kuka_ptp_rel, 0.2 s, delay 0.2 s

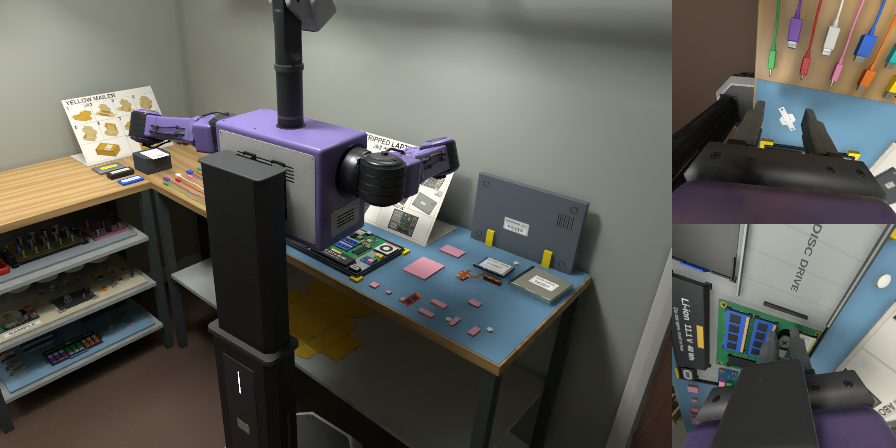R joints 86 2 69 88 -70 -82 -4, 404 80 45, 0 0 -100, 91 42 0, 18. L joints 93 108 63 138 -83 -90 -36, 291 381 82, -1 0 -100, 99 -10 -1, 52. Torso joints 842. Base. Camera -841 -836 840, 70 55 -45, 62 -78 1

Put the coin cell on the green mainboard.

R: PTP_REL {A1 -0.33, A2 -0.05, A3 -0.23, A4 -0.46, A5 -0.30, A6 0.36, A7 -0.43}
R: GRIP(8.7)
L: PTP_REL {A1 0.00, A2 -0.02, A3 0.00, A4 0.03, A5 -0.01, A6 -0.02, A7 0.05}
